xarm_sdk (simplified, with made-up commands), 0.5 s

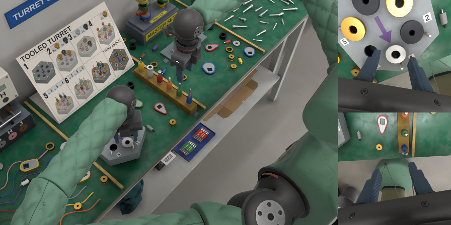R 561 27 230, 0 0 -100, 28 -96 0, 49. L 567 278 88, 0 0 -100, -55 -84 0, 49. Base. Camera -23 643 1198, 42 -40 -82, -67 -74 2
right.set_servo_cartesian([561.4, 26.7, 230.5, 179.9, 0.2, 16.3])
right.set_gripper_position(376)
left.set_servo_cartesian([567.1, 278.2, 87.7, -180.0, -0.1, -33.4])
left.set_gripper_position(382)
base.move(0.0, 0.0, 0.0)

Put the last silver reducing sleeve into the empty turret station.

right.set_servo_cartesian([561.2, 26.8, 230.5, 179.9, 0.2, 16.3])
left.set_servo_cartesian([628.2, 348.6, 114.0, -179.7, 0.2, -29.2])
base.move(0.0, 0.1, 0.0)
